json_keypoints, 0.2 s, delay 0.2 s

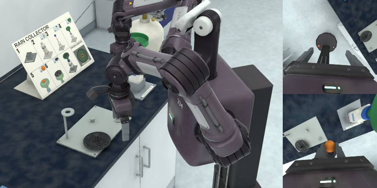R 141 -633 241, 0 0 -100, -90 -44 0, 34. L 301 -60 380, 0 0 -100, 0 -100 0, 110. Base. Camera 572 1089 1319, -23 -79 -57, -96 29 -1
{"right": {"points": [141.2, -633.2, 361.2, 165.8, -621.1, 241.2, 117.0, -644.9, 241.1]}, "left": {"points": [301.5, -60.6, 499.7, 301.3, -125.3, 379.6, 301.4, 4.7, 379.9]}, "base": [0.0, 0.0, 0.000]}

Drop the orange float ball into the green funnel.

{"right": {"points": [109.4, -683.5, 436.7, 132.9, -671.7, 316.7, 85.8, -694.6, 316.6]}, "left": {"points": [301.8, -61.1, 499.5, 301.5, -125.6, 379.3, 301.6, 4.4, 379.8]}, "base": [0.0, 0.1, 0.000]}
